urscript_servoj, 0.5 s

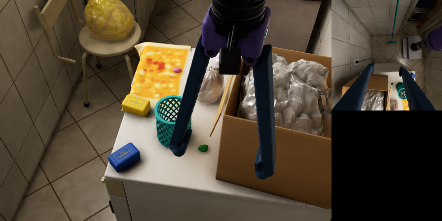R joints 72 27 85 0 67 -63, 250 -682 376, 1 -1 -100, 16 99 -1, 131. Torso joints 342. Camera -152 -675 966, 63 15 -76, 18 -98 -4
servoj([1.2606, 0.4696, 1.4887, 0.0029, 1.1733, -1.1026])
rq_move(79)
set_torso([0.342])

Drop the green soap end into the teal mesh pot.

servoj([1.1298, 0.4274, 1.6593, 0.0061, 1.0189, -0.6178])
rq_move(208)
